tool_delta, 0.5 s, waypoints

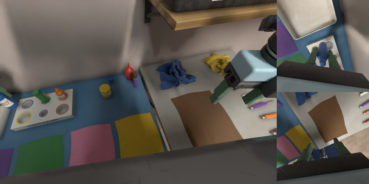R 222 246 147, 0 100 1, 100 0 -1, 70. L -505 383 228, -1 100 -2, 34 2 94, 33. Base. Head -8 56. Camera 478, 0 83 56, 100 0 0

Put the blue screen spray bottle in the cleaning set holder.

R500500500 L493528520499500500495 B500500500 E500500
